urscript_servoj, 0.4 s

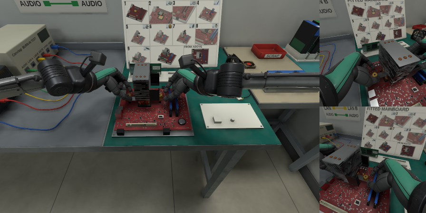R joints 115 48 -116 112 43 -30 107, 580 -38 60, 8 58 -81, 100 -1 10, 10, tips 16 29 125, 15 66 125, 6 43 74, -10 41 66, -21 39 59. L joints 100 58 -97 109 59 -32 78, 592 90 57, 6 -57 -82, -100 1 -8, 16, tips 19 -22 126, 15 -64 125, 6 -43 74, -10 -40 66, -21 -39 59. Torso joints 161. Base. Camera 190 -5 402, 70 -2 -72, -2 -100 0
servoj([2.0153, 0.8430, -2.0174, 1.9619, 0.7518, -0.5261, 1.8612]) # right
rq_move(228) # right
set_thumb([0.016, 0.029, 0.125]) # right
set_index([0.015, 0.066, 0.125]) # right
set_middle([0.006, 0.043, 0.074]) # right
set_ring([-0.010, 0.041, 0.066]) # right
set_little([-0.021, 0.039, 0.059]) # right
servoj([1.7375, 1.0129, -1.6923, 1.9111, 1.0373, -0.5590, 1.3545]) # left
rq_move(211) # left
set_thumb([0.019, -0.022, 0.126]) # left
set_index([0.015, -0.064, 0.125]) # left
set_middle([0.006, -0.043, 0.074]) # left
set_ring([-0.010, -0.040, 0.066]) # left
set_little([-0.021, -0.039, 0.059]) # left
set_torso([0.161])
set_base([0.000, 0.000, 0.0000])

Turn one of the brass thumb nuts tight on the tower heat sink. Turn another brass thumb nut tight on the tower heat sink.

servoj([1.9906, 0.7896, -1.9851, 1.9702, 0.7095, -0.5824, 1.9260]) # right
rq_move(230) # right
set_thumb([0.016, 0.029, 0.124]) # right
set_index([0.015, 0.064, 0.125]) # right
set_middle([0.006, 0.043, 0.073]) # right
servoj([1.7170, 1.0646, -1.6777, 2.0261, 0.9313, -0.6006, 1.4574]) # left
rq_move(232) # left
set_thumb([0.014, -0.030, 0.124]) # left
set_index([0.015, -0.065, 0.126]) # left
set_middle([0.006, -0.043, 0.073]) # left
set_ring([-0.010, -0.041, 0.065]) # left
set_base([0.000, 0.000, 0.0002])
